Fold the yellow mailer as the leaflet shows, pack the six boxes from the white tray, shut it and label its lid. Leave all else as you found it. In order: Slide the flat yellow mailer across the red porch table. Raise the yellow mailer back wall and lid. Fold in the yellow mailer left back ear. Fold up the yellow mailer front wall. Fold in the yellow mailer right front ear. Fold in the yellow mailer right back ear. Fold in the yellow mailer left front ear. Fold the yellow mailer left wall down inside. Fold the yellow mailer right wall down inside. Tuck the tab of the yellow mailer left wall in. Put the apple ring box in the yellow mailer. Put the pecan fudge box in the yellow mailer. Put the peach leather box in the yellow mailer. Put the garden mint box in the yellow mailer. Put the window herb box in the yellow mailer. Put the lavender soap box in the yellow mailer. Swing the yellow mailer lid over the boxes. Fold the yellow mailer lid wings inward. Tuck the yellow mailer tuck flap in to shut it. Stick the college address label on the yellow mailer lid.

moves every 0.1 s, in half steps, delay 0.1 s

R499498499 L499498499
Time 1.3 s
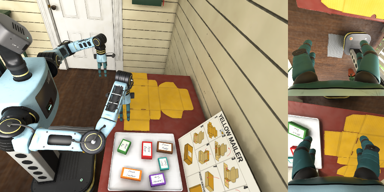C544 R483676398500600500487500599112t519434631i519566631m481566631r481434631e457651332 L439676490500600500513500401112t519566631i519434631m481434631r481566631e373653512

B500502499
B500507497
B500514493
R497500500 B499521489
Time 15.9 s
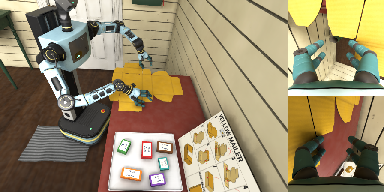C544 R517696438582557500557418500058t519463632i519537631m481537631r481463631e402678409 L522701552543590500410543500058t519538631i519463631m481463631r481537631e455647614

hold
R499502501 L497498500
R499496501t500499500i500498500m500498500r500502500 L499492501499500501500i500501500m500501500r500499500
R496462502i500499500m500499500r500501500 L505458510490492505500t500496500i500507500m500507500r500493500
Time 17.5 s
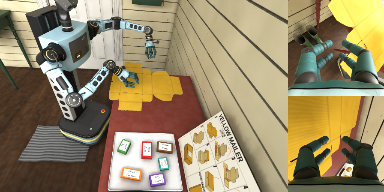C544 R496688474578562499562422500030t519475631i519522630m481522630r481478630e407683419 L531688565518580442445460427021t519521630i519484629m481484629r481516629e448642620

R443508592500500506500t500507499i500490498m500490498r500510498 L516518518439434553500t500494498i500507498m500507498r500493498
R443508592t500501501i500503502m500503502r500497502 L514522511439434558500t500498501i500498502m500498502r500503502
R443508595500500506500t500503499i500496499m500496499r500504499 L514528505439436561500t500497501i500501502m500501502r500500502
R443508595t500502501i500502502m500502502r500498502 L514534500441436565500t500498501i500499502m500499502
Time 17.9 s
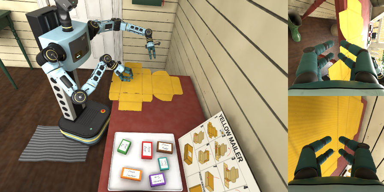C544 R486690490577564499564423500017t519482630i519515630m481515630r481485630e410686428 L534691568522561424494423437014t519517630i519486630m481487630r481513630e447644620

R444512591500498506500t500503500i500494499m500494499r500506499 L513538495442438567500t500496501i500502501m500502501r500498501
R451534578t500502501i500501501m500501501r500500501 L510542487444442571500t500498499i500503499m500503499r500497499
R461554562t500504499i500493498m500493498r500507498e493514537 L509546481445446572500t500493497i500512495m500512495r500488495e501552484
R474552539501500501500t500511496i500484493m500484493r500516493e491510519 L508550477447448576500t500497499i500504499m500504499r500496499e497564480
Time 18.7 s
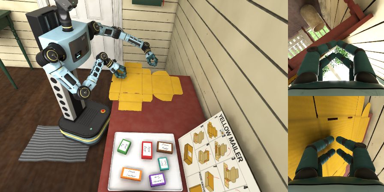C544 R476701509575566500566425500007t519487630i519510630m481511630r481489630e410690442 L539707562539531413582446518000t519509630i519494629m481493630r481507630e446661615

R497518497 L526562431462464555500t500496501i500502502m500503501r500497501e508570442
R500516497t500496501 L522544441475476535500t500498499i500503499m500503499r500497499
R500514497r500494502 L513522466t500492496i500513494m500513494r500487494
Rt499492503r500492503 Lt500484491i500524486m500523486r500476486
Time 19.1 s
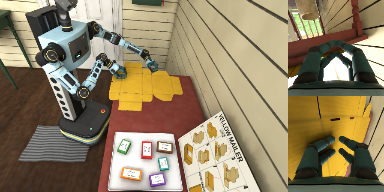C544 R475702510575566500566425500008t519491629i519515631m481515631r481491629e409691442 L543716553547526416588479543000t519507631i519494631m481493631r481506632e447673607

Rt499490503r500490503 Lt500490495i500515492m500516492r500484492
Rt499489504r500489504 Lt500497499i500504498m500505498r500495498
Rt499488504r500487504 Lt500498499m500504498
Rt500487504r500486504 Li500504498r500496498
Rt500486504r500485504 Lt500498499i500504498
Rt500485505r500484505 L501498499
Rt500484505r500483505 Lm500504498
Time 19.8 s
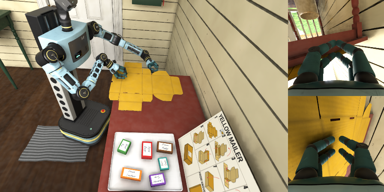C544 R475702510575566500566425499008t519490629i519515631m481515631r481490629e409691442 L543717552548526416588480544000t519507631i519494631m481493631r481506631e447673606

Rt500483505r500482505
Rt500482504r500482505 Lt500498499
Rr500481505
Rt500481504r500480504 Lr500496498
Rr500480504 L505500489
Rt500480504r500479504 L512500470
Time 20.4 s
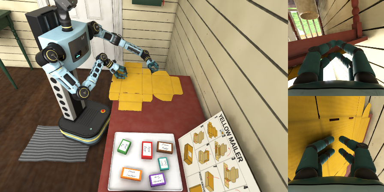C544 R475702510575566500566425499010t519488630i519515631m481515631r481489630e409691442 L544717552548526416588480544000t519507630i519494631m481493631r481506631e447673606

Rr500479504 L520498453m500504498
Rt500480504r500478504 L523498444
Rt500479504 L524498443
Rr500477504 L524498443t500498499i500503498
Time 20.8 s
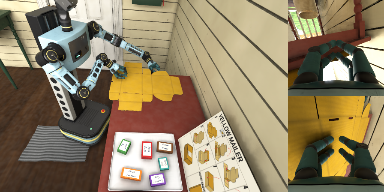C544 R475701510575566500566425499011t519487630i519515631m481515631r481488630e409691442 L547717544548526416588480543000t519507630i519494631m481493631r481506631e450674602

Rt500479504 L521492454500500497500
Rt500478504r500477504 L515482473500500489500
Rr500476504 L508470488501500479500
L506462497501500473500
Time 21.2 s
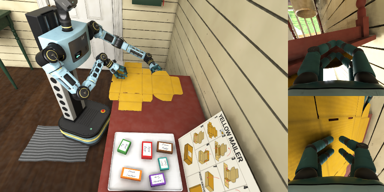C544 R476701510575566500566425499012t519487630i519515631m481515631r481487630e409691442 L551715537548524416587477543000t519507630i519494630m481493631r481506631e453675596

Rt499478504r500476504 L504454498499500466500m500503498r500497498
Rt499477504r500475504 L503448497498504462500
L500438497499508458500
L493428496499512455500e493516490
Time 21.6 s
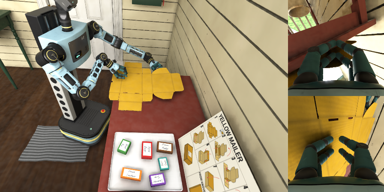C544 R476701510575566500566425499012t518486631i519515631m481515631r481487630e409691442 L551708537551515415582462543000t519507630i519494630m481493630r481506630e452677597

Rt500477504r500474504 L486424489497516453500e494518486
L478424479496520455500e500516483
Rt500476504 L469428468497526453500
Rr500473504 L461430457499532449500
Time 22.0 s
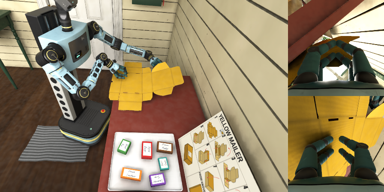C544 R475701510575566500566425499012t519486631i519515631m481515631r481486630e410691442 L549694535544499410571439535000t519507630i519494630m481493630r481506630e450679595

L453434453504538443500
L446436452512542437500
Rt500475504 L438438455519544433500
Rr500473504 L427444458524546431500
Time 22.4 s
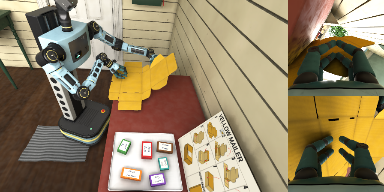C544 R475701510575566500566425499013t519486631i519515631m481515631r481486630e410691442 L540682527521491403552416518000t519507630i519494630m481493630r481506630e453679592

Rr500472505 L421454464529544434500
L420464471534538435500
L422478475535532437500
Rr500473504 L426488479535528440500
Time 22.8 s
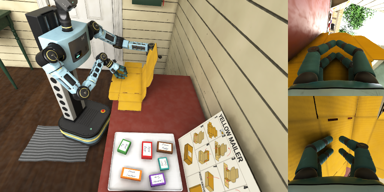C544 R476701510575566500566425499014t519485631i519515631m481515631r481485631e410691442 L526675521496506400516402493000t519507630i519494630m481493630r481506630e455675595

L429500482535524442500
L432508485534518444500e480478547
L437514488530516445500e476480546
L442520489524514448500e474482542
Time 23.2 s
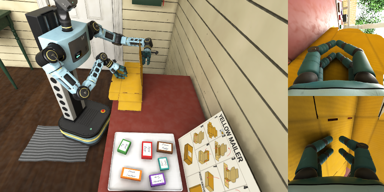C544 R475701510576566500566424499014t519485631i519515631m481515631r481485631e410691442 L514675518489530405479406473000t519507630i519494630m481493630r481506630e453671602

L446524487518516451500
L452528487513520454500
Rr500473503 L457528487510524457500
L463530487509528459500
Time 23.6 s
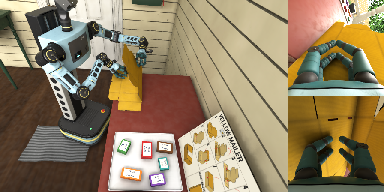C544 R475701510576566500566424499014t519485631i519515631m481515631r481485631e410691442 L505680517491543410450420467000t519507630i519494630m481493630r481506630e448669608

L467528488512528459500
L469528490515526461500
L474524492515522467500
L483518495515516476500
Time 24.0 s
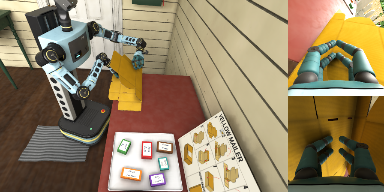C544 R476701510575566500566425499014t519485631i519515631m481515631r481485631e410691442 L500684515489550414429435471000t519507630i519494630m481493630r481506630e447669609

L490512496512512484500
Rt500477503
Rr500472503
Lm500503499r500495498
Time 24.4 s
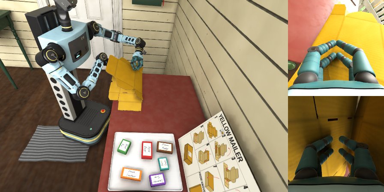C544 R475701510576566500566424499014t519485631i519515631m481515631r481485631e410690442 L498686515488558419420446473000t519507630i519494630m481494630r481508631e448669609

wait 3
Lr500494498
hold
Rt500477502 Lm500503499
L503496506497494506500
L513480515492484517500
L526464525489476529500
L540454530493474537500
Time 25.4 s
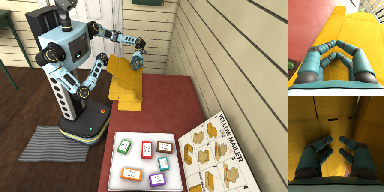C544 R476701510575566500566425499014t519484630i519515631m481515631r481485631e410691442 L498686516489556418423443472000t519507630i519494630m481494630r481507630e448668610

Rt500494502i500496499m500496499r500495502 L555452532500476544500m500504499
Rt500502499i500491497m500491497r500507498 L567458534507482551500
Rt500504499i500490496m500490496r500509497 L579466536511488555500
Ri500494498m500494498r500504499 L590474539513494559500
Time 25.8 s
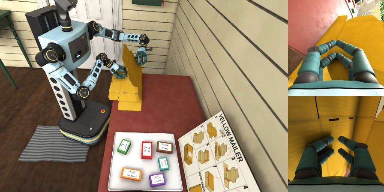C544 R475701510575566500566425499010t519487630i519513631m481513631r481488630e409691442 L505679521488552415440428464000t519507630i519494630m481494630r481506630e451666608

Rt500497502i500501500m500501500r500499500 L592482551513498553500
Ri500503501m500503501r500497501 L588492570511502546500
Rt500495503i500505502m500504502r500495502 L572498582507504534500
Rm500504501 L543502582502508518500m500503498
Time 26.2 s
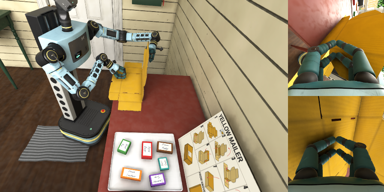C544 R475703510574567500567426499000t519492628i519508629m481509629r481493628e409691442 L523675531471551419471415457000t519507630i519494630m481494630r481507630e465660593

Rt500494503i500504501r500494502 L519502579497510506500t500499499
L503504575496512499500r500496498e526438470
Rm500502500r500494502 L500502561496508496500e522442474
Le514460483
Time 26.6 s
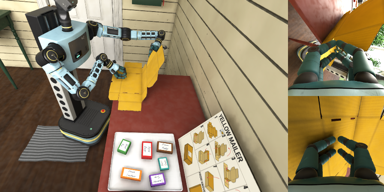C544 R475703510574567500567426500004t519492628i519512630m481512630r481493628e409691442 L528675545463547420476412460000t519507630i519494630m481493630r481506630e473649584

Ri500501500r500494502 L500498517
Rt500494502
Lt500500501i500499501m500499501r500501501
hold
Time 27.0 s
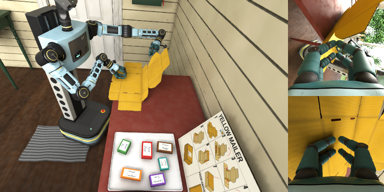C544 R475702510574567501567426500005t519492629i519513630m481514630r481492629e409690442 L529675550462546420474412461000t519507630i519494630m481493630r481506630e474643582

Rm500501501 Li500500501m500500501
Lt500499499i500504498m500503498r500496498
Rr500493502 L497500497t500490494i500517490m500516491r500483490
L494502497t500483489i500527481m500526482r500473481
Lt500485491i500524484m500523485r500476484
L496500499t500492496i500514492m500514492r500485492
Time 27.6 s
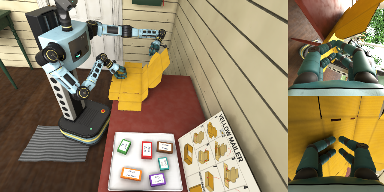C544 R475702510574567500567426500006t519492628i519514630m481515631r481492628e409690442 L529675550462547420474412461000t519506629i519496629m481495629r481505629e474644582

Lt500499499i500504497m500504497r500495497
Lt500502501i500499500m500499500r500501500
Lt500502501i500499500m500499500
R503510497 L497502500500504492500t500503502i500497502m500497502r500503502
R503514497 L496506504499514463500t500502501
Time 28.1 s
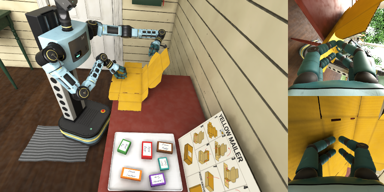C544 R475702510574567501567426500006t519492628i519514630m481515631r481492628e409690442 L529675550462547420474412461000t519508630i519494629m481493629r481506630e474645584

R503516497 L495512509497524431500t500504501i500494501m500495501r500506501
L492514512495530410500t500502500r500504500
L490516513493534403500t500502500e440524598
L490516513494536401500i500499500m500499500
